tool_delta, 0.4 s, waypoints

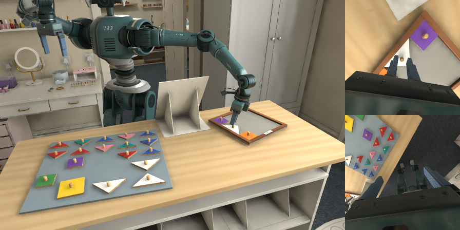R -518 208 1068, 0 100 0, -86 0 51, 110. L 274 558 1033, -18 98 10, 48 0 88, 23. Base. Camera 613, -2 45 89, 100 4 0

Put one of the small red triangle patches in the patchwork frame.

R500500500 L576372468503510491501 B500500500
